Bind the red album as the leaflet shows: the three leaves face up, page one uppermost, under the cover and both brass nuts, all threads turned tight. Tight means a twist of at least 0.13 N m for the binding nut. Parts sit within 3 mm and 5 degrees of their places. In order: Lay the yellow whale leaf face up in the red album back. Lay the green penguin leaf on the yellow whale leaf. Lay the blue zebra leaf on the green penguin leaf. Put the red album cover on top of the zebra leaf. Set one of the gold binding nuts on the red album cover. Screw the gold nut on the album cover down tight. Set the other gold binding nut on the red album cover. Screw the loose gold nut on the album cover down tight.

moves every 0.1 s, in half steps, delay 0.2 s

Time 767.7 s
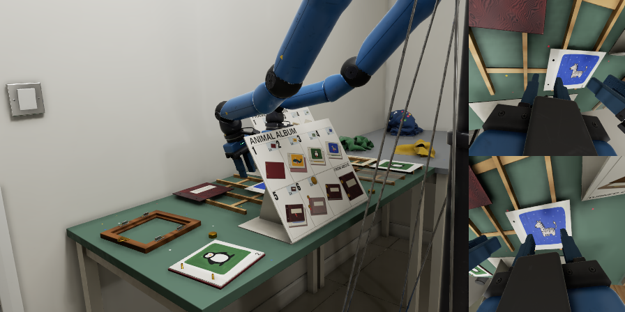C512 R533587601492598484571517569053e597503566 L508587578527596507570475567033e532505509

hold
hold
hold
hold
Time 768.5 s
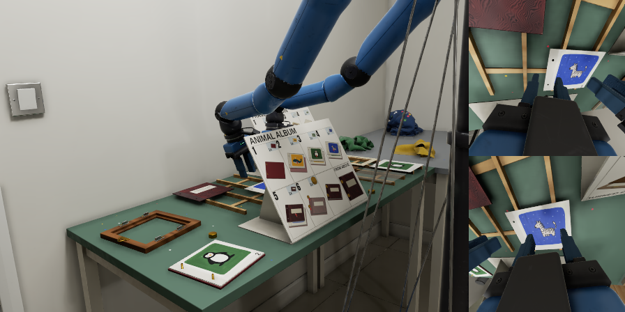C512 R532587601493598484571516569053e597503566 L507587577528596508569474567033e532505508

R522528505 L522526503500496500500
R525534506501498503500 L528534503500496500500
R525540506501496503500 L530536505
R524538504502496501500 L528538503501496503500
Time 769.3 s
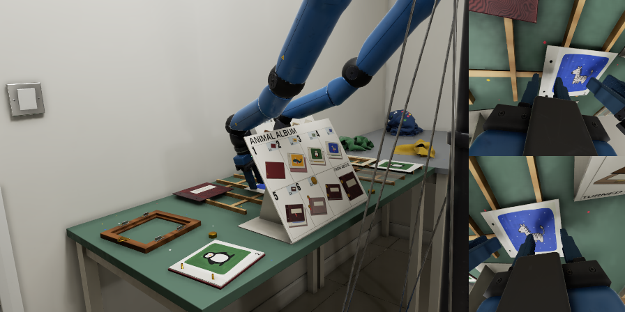C512 R540600602492599485568516571053e599503567 L517600577527596509567474570033e535504512

R499508491 L510508501
R496502492 L508500507
R496500494 L504500506
R494498494 L504500506
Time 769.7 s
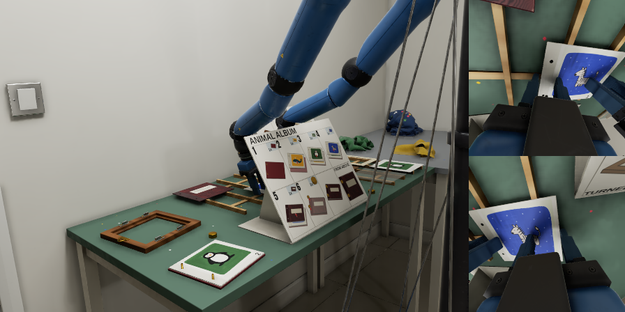C512 R541603600492599485568516572053e599503567 L519603577527596509567475570033e535503513

hold
hold
R494496498 L503494505
R492490499 L499488508
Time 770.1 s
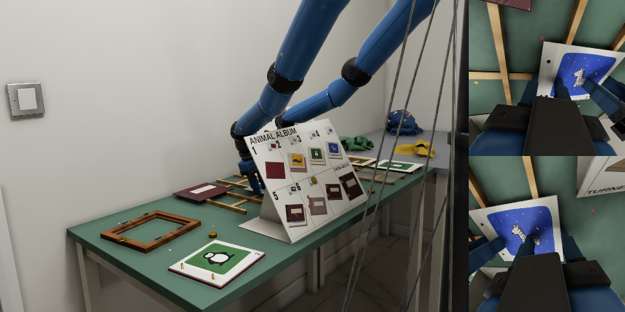C512 R541603600493599486568515572055e599503567 L519603578527596509567475570034e535502514

R487482502 L496480511
R483474501 L492472512
R474466496497502501500 L482466505503502499500
R467464485497504501500 L473462498503504499500
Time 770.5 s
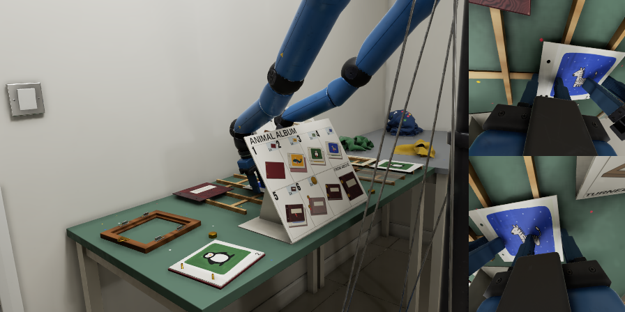C512 R539600602493599486568515572055e598503567 L517599579526596508567476570035e535503513

R459462472497508501500 L463462486503506499500
R451462457497510501500 L452464472501510498500
R443464443499510502500 L445466461501512498500
R441466437499512502500 L441466454503512497500
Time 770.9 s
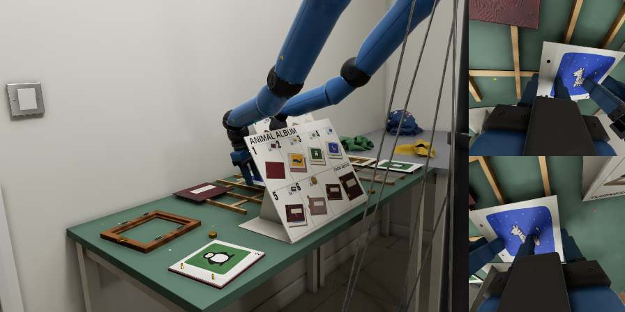C512 R531592597492599486572515568055e597504563 L509591575527596507570476567034e533505508

R440468432497514501500 L440468451503514497500
R442468433497512503500 L442470452501514498500
R447470443497510503500 L450474459500510500500
R456476454497508501500 L462478469501508498500
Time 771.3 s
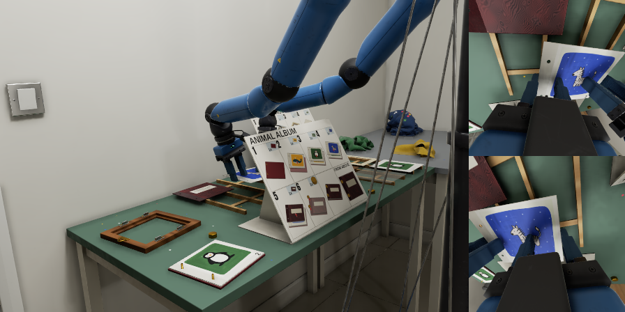C512 R519585583491599487578515561054e593504557 L495585564528596505576475559034e528507502

R469482467499506502500 L475486479501506498500
R478488478499504504500 L487490489501504498500
R487492487 L497494495
hold
